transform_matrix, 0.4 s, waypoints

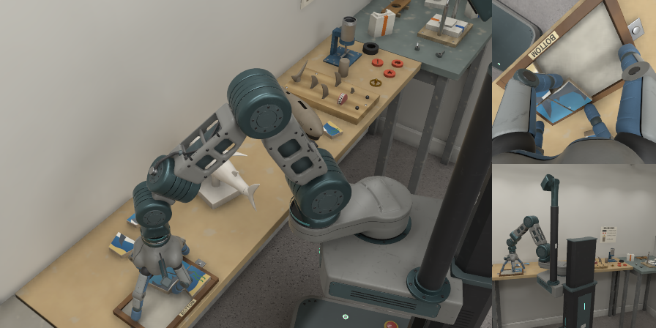R 507 255 30, 5 -3 -100, 97 -22 5, 58, tips 0 -38 157, 98 0 155, 0 40 157, -97 0 155. Base. Camera 126 918 1058, 20 -71 -67, -97 -26 -1
matrix: 0.220 0.974 0.050 0.507 0.975 -0.219 -0.026 0.255 -0.014 0.054 -0.998 0.030; gripper: 0.058; thumb: 0.000 -0.038 0.157; index: 0.098 0.000 0.155; middle: 0.000 0.040 0.157; ring: -0.097 0.000 0.155
base: 0.000 0.000 0.000

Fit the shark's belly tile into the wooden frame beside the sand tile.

matrix: 0.224 0.973 0.050 0.514 0.975 -0.223 -0.026 0.250 -0.014 0.055 -0.998 0.060; gripper: 0.075; thumb: 0.000 -0.047 0.157; index: 0.121 0.000 0.140; middle: 0.000 0.047 0.157; ring: -0.121 0.000 0.140
